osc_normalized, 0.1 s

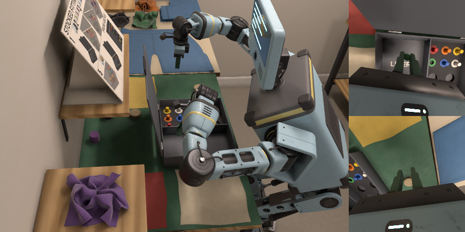R 586 -268 141, 6 1 -100, 20 -98 0, 22. L 476 153 112, 42 8 -91, 19 -98 0, 15. Base. Camera 284 1167 1126, 15 -73 -67, -97 -24 3

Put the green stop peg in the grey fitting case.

[0.000, 0.000, 0.000, 0.000, 0.000, 0.000, 0.60, 0.016, -0.102, -0.003, 0.004, 0.004, 0.014, 0.83, 0.000, 0.000, 0.000]
